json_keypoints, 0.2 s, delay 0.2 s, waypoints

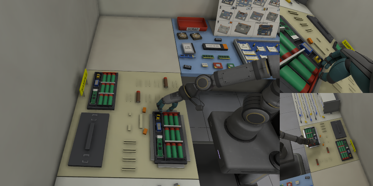R 426 -30 837, 14 0 -99, 99 -1 14, 18, tips 12 26 104, 20 56 105, 6 56 106. Base. Camera 566 480 1558, -3 -64 -76, -100 0 4
{"arm": {"points": [409.3, -30.0, 955.8, 407.5, -30.1, 834.4, 444.8, -30.4, 839.7], "thumb": [12.1, 26.1, 103.7], "index": [20.4, 56.3, 105.0], "middle": [5.9, 56.5, 105.6]}, "base": [0.0, 0.0, 0.000]}

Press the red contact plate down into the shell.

{"arm": {"points": [409.0, -22.7, 968.9, 402.4, -22.9, 846.8, 449.1, -22.6, 853.3], "thumb": [14.1, 16.1, 105.7], "index": [20.4, 56.4, 105.0], "middle": [5.8, 56.5, 105.5]}, "base": [0.7, -0.4, 0.001]}
